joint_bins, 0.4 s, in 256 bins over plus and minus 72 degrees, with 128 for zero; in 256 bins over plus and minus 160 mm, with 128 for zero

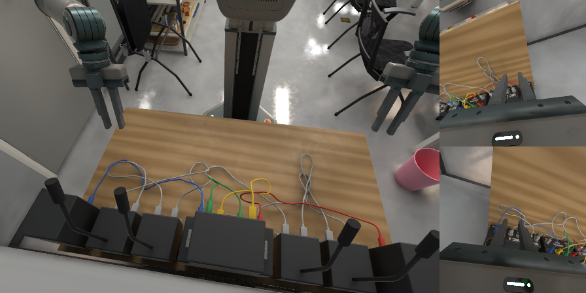R joints 57 69 -58 124 63 -78 44, 575 -375 172, 42 6 -90, -13 99 0, 30. L joints 78 84 -84 135 65 -67 45, 504 401 189, 45 -8 -89, 18 98 1, 30. Torso joints 760. Base. Camera 931 -12 693, -52 -7 -85, -13 99 0

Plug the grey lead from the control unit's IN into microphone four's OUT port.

126 144 132 142 136 132 128 59 128 128 128 128 128 128 128 59 128 128 128 128
